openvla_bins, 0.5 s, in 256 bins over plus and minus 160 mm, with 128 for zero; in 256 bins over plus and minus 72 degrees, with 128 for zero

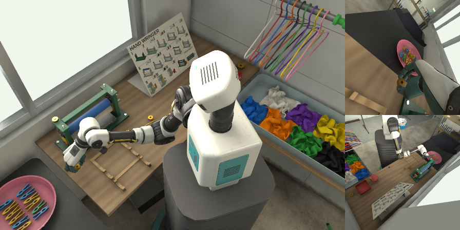R -418 226 1351, -13 53 84, -67 58 -47, 18, tips 15 32 124, 24 63 125, 5 66 125, -10 42 56, -22 42 51. Base. Camera 1255, 0 -62 -78

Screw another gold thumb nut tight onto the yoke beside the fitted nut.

116 64 96 126 125 120 8 128 128 128 128 128 128 128 128 128 128 129 127 128 128 128 128 128 128
